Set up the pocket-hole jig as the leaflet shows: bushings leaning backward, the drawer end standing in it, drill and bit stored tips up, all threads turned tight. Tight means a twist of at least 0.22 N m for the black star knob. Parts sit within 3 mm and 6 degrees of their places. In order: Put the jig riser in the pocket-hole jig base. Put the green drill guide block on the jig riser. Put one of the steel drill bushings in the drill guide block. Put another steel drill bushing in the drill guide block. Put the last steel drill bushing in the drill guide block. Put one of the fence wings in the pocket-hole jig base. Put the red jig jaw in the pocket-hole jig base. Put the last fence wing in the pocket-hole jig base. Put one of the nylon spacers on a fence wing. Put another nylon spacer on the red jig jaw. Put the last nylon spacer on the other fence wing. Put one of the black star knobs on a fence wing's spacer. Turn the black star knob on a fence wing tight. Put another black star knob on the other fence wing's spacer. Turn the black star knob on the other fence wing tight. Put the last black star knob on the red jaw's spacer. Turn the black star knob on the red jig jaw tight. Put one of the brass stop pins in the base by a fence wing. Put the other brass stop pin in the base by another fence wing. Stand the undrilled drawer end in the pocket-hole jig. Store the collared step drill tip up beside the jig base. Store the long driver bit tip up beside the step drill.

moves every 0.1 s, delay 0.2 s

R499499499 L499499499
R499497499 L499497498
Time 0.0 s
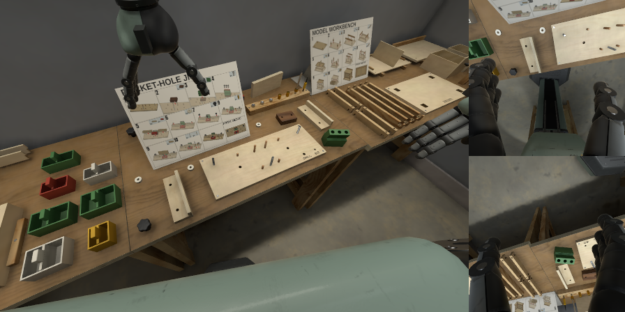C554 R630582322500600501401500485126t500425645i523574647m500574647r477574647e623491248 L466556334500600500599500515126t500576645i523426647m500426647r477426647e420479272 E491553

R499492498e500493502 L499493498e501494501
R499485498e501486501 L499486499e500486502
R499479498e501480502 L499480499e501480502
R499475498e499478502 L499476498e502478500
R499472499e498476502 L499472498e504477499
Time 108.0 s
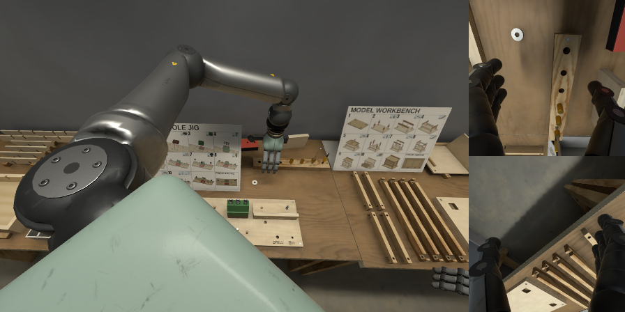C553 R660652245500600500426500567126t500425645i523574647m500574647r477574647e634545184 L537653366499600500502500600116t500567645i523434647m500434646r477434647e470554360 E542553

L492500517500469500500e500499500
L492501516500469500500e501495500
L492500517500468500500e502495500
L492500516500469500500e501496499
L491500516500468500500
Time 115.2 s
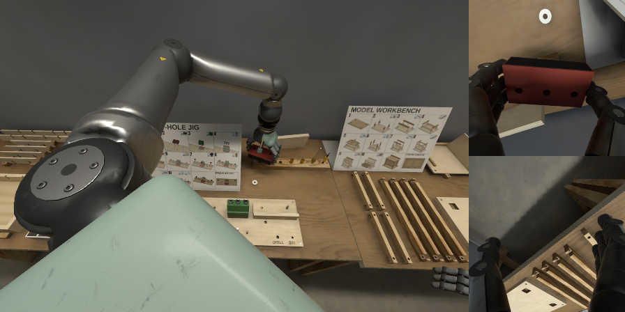C553 R660652245500600500426500567126t500425645i523574647m500574647r477574647e634545184 L530651368500600501411499545098t500559646i523443647m500443647r477443647e463551360 E542553

L501493488500522500500
L501493487500522500500
L501493487500521500500
L501492487500521500500e506491499
L501492487500522500500e507483499
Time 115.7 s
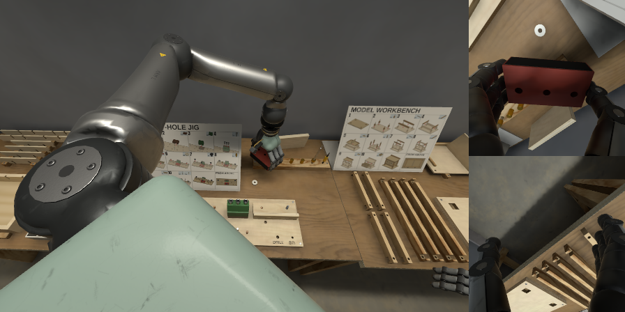C553 R660652245500600500426500567126t500425645i523574647m500574647r477574647e634545184 L531647361499600501437499578098t500559646i523443647m500443647r477443647e464549360 E542553

L501493487500523500500e510484498
L501493487500522501500
L500493487500522501500
L500493487499522500500
L499494487499522500500
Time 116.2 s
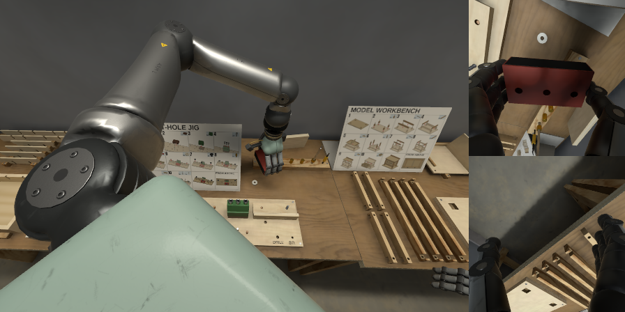C553 R660652245500600500426500567126t500425645i523574647m500574647r477574647e634545184 L532644355499600502475498597098t500559646i523443647m500443647r477443647e467542360 E542553

L500493487500522500500
L500493487500522500500
L500492487500522500500e506491498
L500492487500522500500
L500493487500522500500
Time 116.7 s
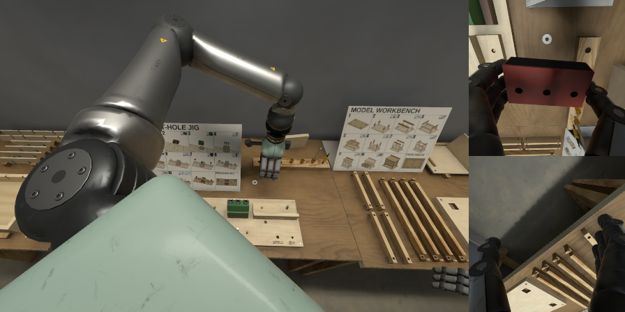C553 R660652245500600500426500567126t500425645i523574647m500574647r477574647e634545184 L533641348499600501517499599098t500559646i523443647m500443647r477443647e468540359 E542553

L500493487500522500500
L500492487500522500500
L500492487500522500500
L500492488500522500500
L500492488500522501500
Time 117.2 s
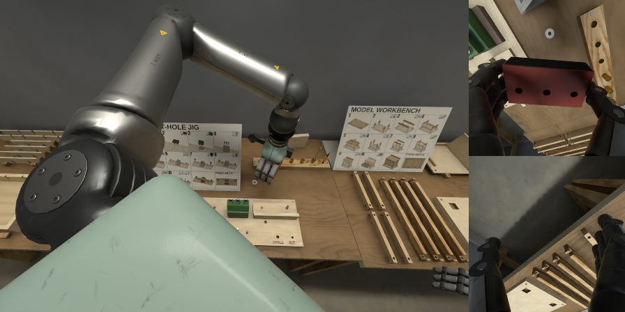C553 R660651245500600500426500567126t500425645i523574647m500574647r477574647e634545184 L534637340500600501560499580098t500559646i523443647m500443647r477443647e470535358 E542553

L500492488500522501500e507491498
L500492488499522500500e506490497
L500491488499522500500
L500492488500521500500
L500496487500515500500
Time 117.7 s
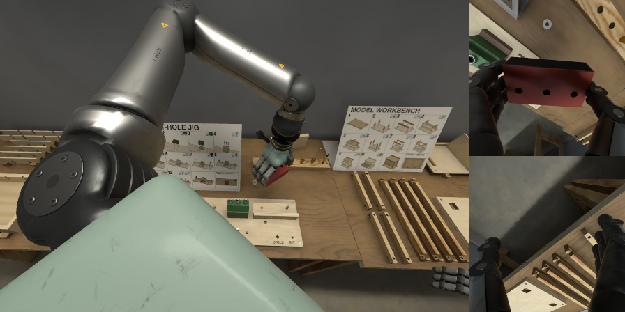C553 R660652245500600500426500567126t500425645i523574647m500574647r477574647e634545184 L534633334499600501586500552098t500559646i523443647m500443647r477443647e472531358 E542553

L500501486500509500500
L500502491500504500500
hold
hold
hold
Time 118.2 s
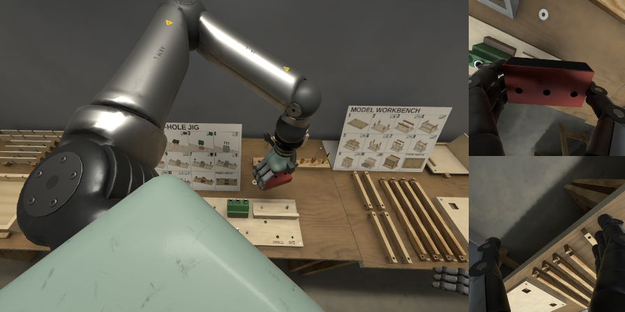C553 R660652245500600500426500567126t500425645i523574647m500574647r477574647e634545184 L535632329499600501594500533098t500559646i523443647m500443647r477443647e475530357 E542553

hold
hold
B498499504
B493496516
B486492533
B479488549
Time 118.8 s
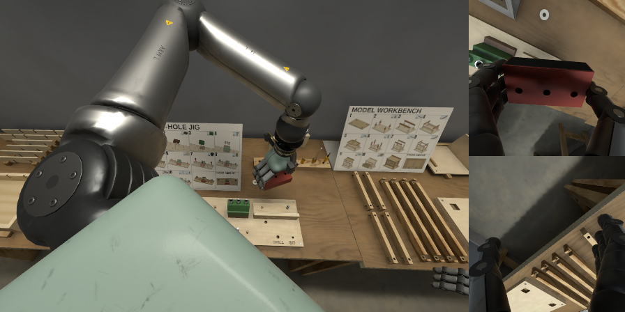C553 R660652245500600500426500567126t500425645i523574647m500574647r477574647e633545183 L535632329499600501594501533098t500559646i523443647m500443647r477443647e476530357 E542553

B474485559
B472483565
L499499499500500499500 B472484565
B474485560
B479488548
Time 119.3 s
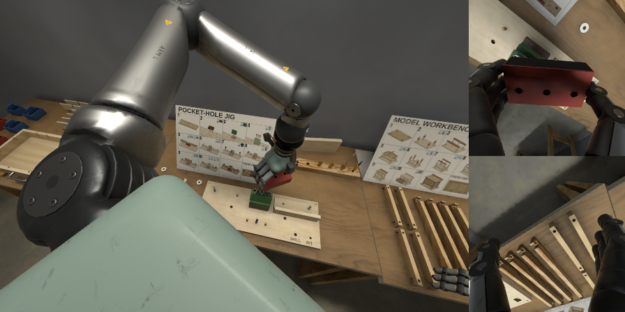C553 R660651245500600501426500567126t500425645i523574647m500574647r477574647e634545182 L535632329500600501594500533098t500559646i523443647m500443647r477443647e480530359 E542553

B486492534
B493496518
hold
hold
hold
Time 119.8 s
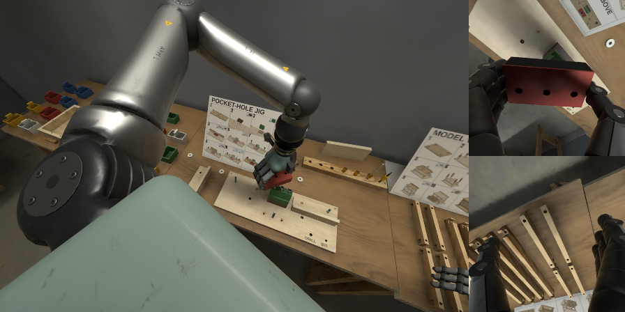C553 R660652245500600500426500567126t500425645i523574647m500574647r477574647e634545186 L536632330500600501594500534098t500559646i523443647m500443647r477443647e476530358 E542553

L497498498
hold
hold
hold
hold
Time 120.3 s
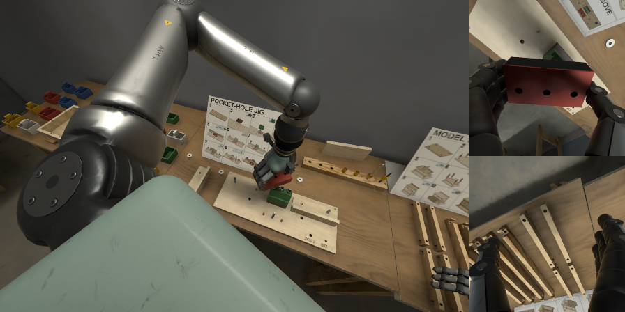C553 R660651245500600500426500567126t500425645i523574647m500574647r477574647e634545184 L535632329500600501594500533098t500559646i523443647m500443647r477443647e475530357 E542553

L500499495500505500500
L501499488500511500500
L502505483500515500500
L503513480500517500500
L503518480500517500500
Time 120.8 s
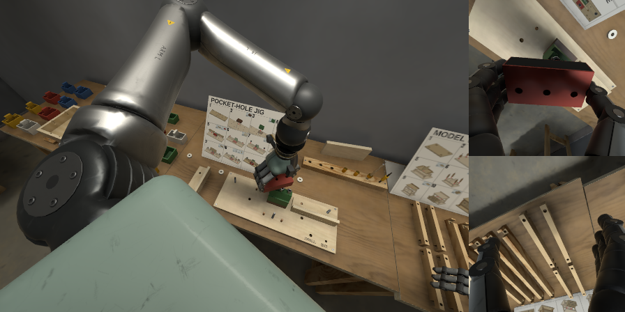C553 R660652245500600500426500567126t500425645i523574647m500574647r477574647e634545184 L536633326500600501597500523098t500559646i523443647m500443647r477443647e477530356 E542553

L503519480500517500500
L503518480500518500500
L503518481499518500500
L502519483499517499500
L501521486500516499500e518512494
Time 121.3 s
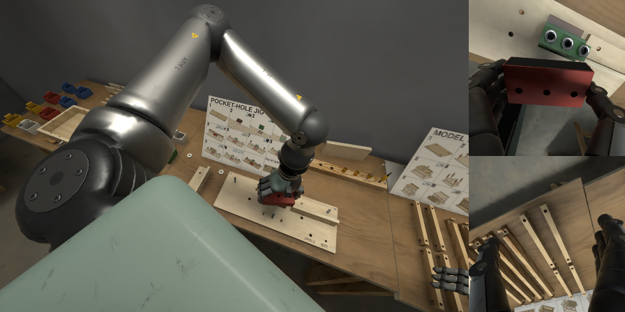C553 R660652245500600500426500567126t500425645i523574647m500574647r477574647e634545184 L538643315500600501599501490098t500559646i523443647m500443647r477443647e487535355 E542553

L500523491500515500500
L500522497500513500500
L499513499
L498503500500502499500
hold
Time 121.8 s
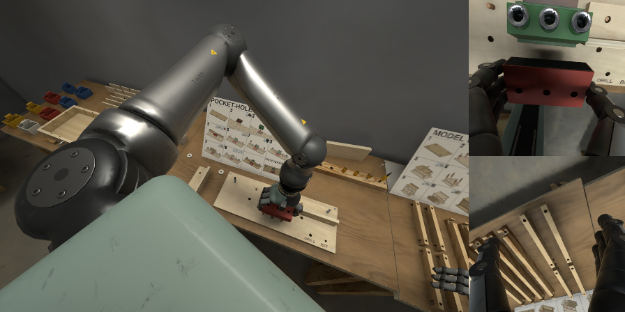C553 R660652245500600500426500567126t500425645i523574647m500574647r477574647e633545185 L539655310499600500593501463098t500559646i523443647m500443647r477443647e495542353 E542553

hold
hold
L499500500
L498502500
L497503500500499501500
L496503500
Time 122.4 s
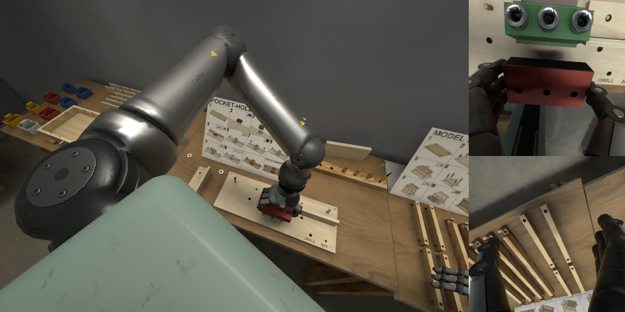C553 R660652245500600500426500567126t500425645i523574647m500574647r477574647e634545185 L539655310500600500593500462098t500559646i523443647m500443647r477443647e495543353 E542553

L497503500
L497503500
L498503500
L498504500
L498504499
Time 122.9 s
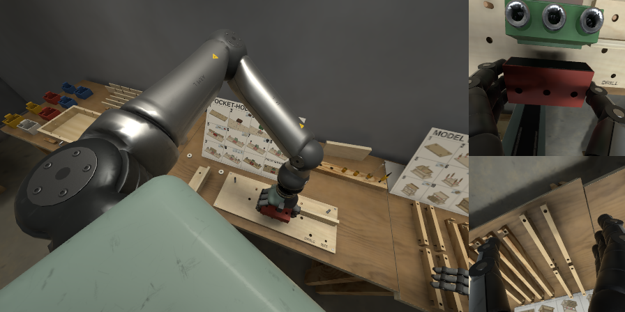C553 R660652245500600500426500567126t500425645i523574647m500574647r477574647e634545185 L538657310499600500593501463098t500559646i523443647m500443647r477443647e495545353 E542553

L498504499
L499504500
L499505500
L499504500
L498504500
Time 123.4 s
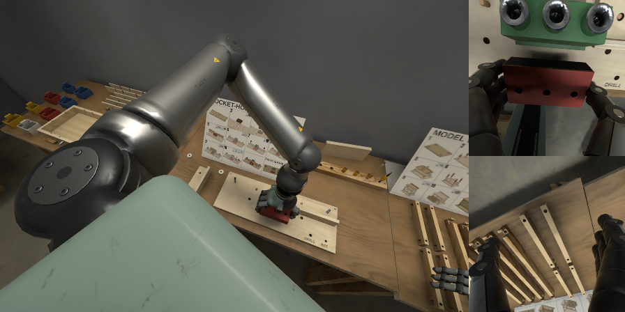C553 R660652245500600500426500567126t500425645i523574647m500574647r477574647e634545184 L538660310499600500593501463098t500559646i523443647m500443647r477443647e496547353 E542553

L498504500t500478500i500514501m500515501r500514501
L498504500
L499504500
L499504499
L499504499
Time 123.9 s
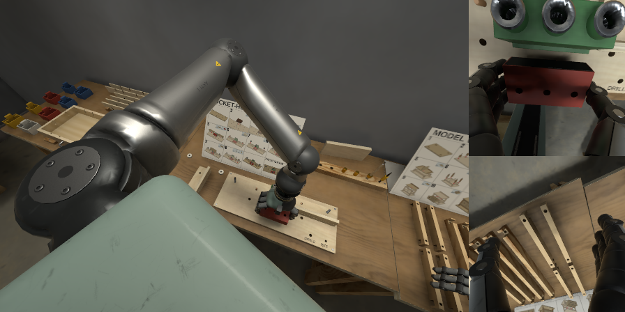C553 R660652245500600500426500567126t500425645i523574647m500574647r477574647e634545184 L538663310499600500593501463098t500559645i523443647m500443647r477443647e496549353 E542553

L499504500500500500500
L499504500
L499504500
L499505500
L499505500
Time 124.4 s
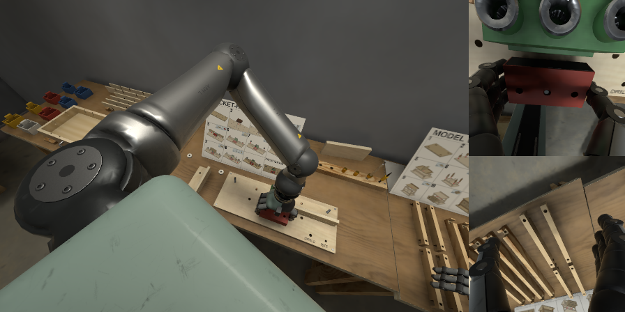C553 R660652245500600500426500567126t500425645i523574647m500574647r477574647e634545184 L538666310499600500593501463098t500559645i523443647m500443647r477443647e497551352 E542553

L499504500
L499504500
L499504500
L499504499
L499505499
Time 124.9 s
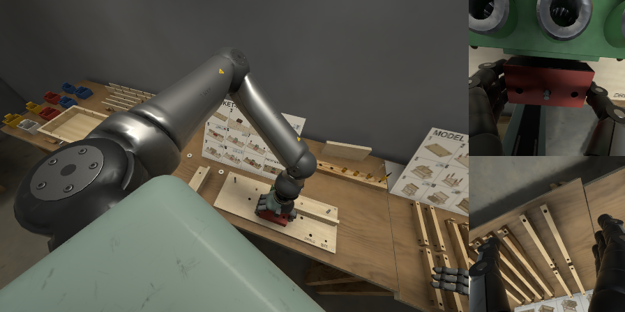C553 R660652245500600500426500567126t500425645i523574647m500574647r477574647e634545184 L538669310499600500593501463098t500559645i523443647m500443647r477443647e497553352 E542553

L499505499
L499504500
L499503500
L499502500
hold
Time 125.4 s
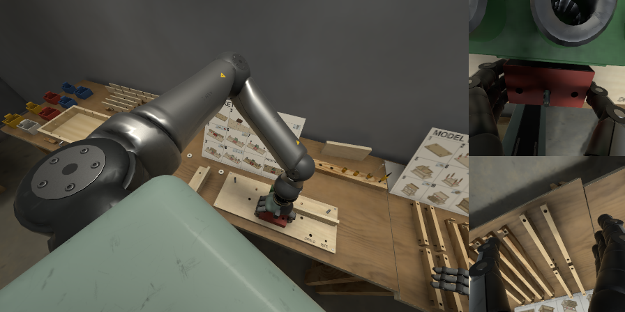C553 R660652245500600500426500567126t500425645i523574647m500574647r477574647e634545184 L538672310499600500593501463098t500559645i523443647m500443647r477443647e498555352 E542553

L499499500
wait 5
Lt500489501i500506501m500507501r500506501
Lt500500499i500500501m500500501r500500501
Lt500501500i500499500m500499500r500499500
hold
Lt500501501i500499500m500499500r500499500
hold
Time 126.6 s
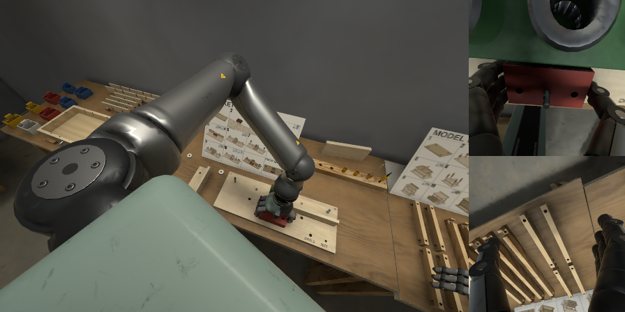C553 R660652245500600500426500567126t500425645i523574647m500574647r477574647e634545185 L538672310499600500593501463102t500561645i523442647m500442647r477441647e498555352 E542553

Lt500505500i500495500m500495500r500495500
Li500495500r500495500
Lt500503500i500496500r500496500
hold
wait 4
L498494500
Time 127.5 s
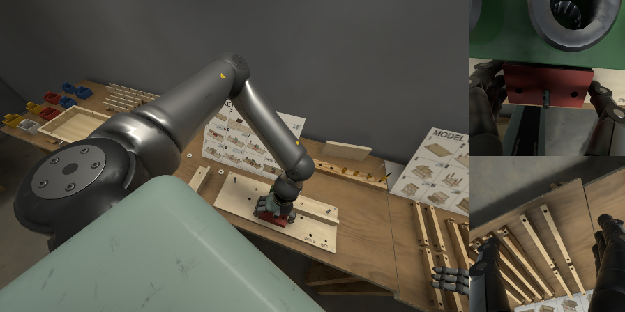C553 R660652245500600500426500567126t500425645i523574647m500574647r477574647e634545185 L538672310499600500593501463111t500566645i523436647m500437647r477436647e498555352 E542553

L498485500
L499479499
L498477499
L499482500
L499491500
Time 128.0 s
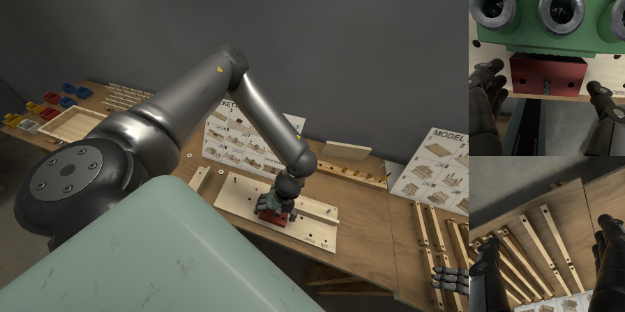C553 R660652245500600500426500567126t500425645i523574647m500574647r477574647e634545184 L538665310499600500593501463111t500566645i523436647m500437647r477436647e497552352 E542553

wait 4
L498500500
hold
hold
hold
L491488503t500495500i500502500m500503500r500502500
L483477506500499500500t500492500i500505500m500506500r500505500
